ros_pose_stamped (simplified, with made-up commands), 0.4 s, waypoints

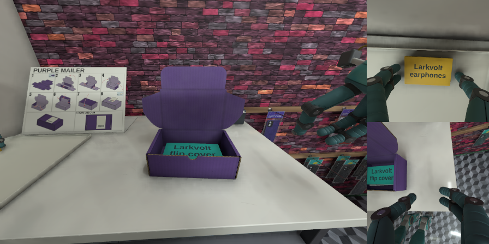R 432 -242 140, 32 22 -92, 8 -98 -20, 46, tips 0 -32 145, 12 31 146, -12 31 147. L 450 646 21, -2 15 -99, 99 11 0, 109, tips 0 64 146, 12 -63 147, -12 -63 146. Base. Camera 200 6 251, 92 6 -39, 7 -100 0
right_pose: {position: {x: 0.4316, y: -0.2422, z: 0.1400}, orientation: {x: -0.980, y: -0.022, z: -0.168, w: 0.106}}
right_gripper: {position: 0.0456}
right_thumb: {thumb_x: 0.0000, thumb_y: -0.0319, thumb_z: 0.1454}
right_index: {index_x: 0.0115, index_y: 0.0307, index_z: 0.1464}
right_middle: {middle_x: -0.0115, middle_y: 0.0309, middle_z: 0.1468}
left_pose: {position: {x: 0.4504, y: 0.6462, z: 0.0213}, orientation: {x: -0.666, y: -0.742, z: -0.048, w: 0.056}}
left_gripper: {position: 0.1092}
left_thumb: {thumb_x: 0.0000, thumb_y: 0.0637, thumb_z: 0.1456}
left_index: {index_x: 0.0115, index_y: -0.0625, index_z: 0.1469}
left_middle: {middle_x: -0.0115, middle_y: -0.0626, middle_z: 0.1463}
base: {forward: 0.0000, left: 0.0000, turn_left: 0.000}

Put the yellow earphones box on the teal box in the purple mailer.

right_pose: {position: {x: 0.4317, y: -0.2420, z: 0.1405}, orientation: {x: -0.980, y: -0.017, z: -0.167, w: 0.106}}
right_gripper: {position: 0.0461}
right_thumb: {thumb_x: 0.0000, thumb_y: -0.0323, thumb_z: 0.1450}
right_index: {index_x: 0.0115, index_y: 0.0311, index_z: 0.1464}
right_middle: {middle_x: -0.0115, middle_y: 0.0313, middle_z: 0.1461}
left_pose: {position: {x: 0.4503, y: 0.6462, z: 0.0186}, orientation: {x: -0.669, y: -0.740, z: -0.046, w: 0.052}}
left_gripper: {position: 0.0983}
left_thumb: {thumb_x: 0.0000, thumb_y: 0.0577, thumb_z: 0.1456}
left_index: {index_x: 0.0115, index_y: -0.0590, index_z: 0.1469}
left_middle: {middle_x: -0.0115, middle_y: -0.0572, middle_z: 0.1472}
base: {forward: 0.0003, left: 0.0004, turn_left: 0.000}
